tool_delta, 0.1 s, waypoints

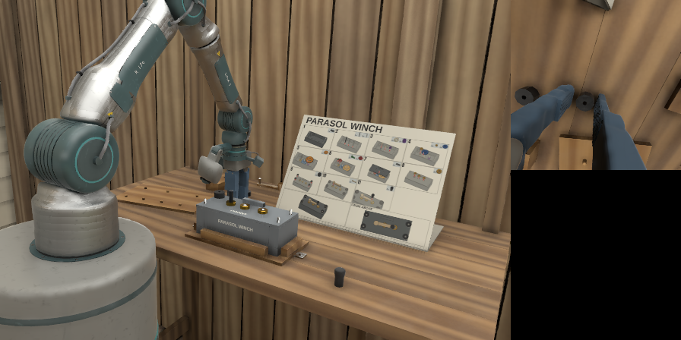R -48 453 1263, 0 100 1, -50 1 -87, 37. Base. Camera 465, 1 27 96, 100 -4 0

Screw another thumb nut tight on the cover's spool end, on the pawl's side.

R500500500500500502483
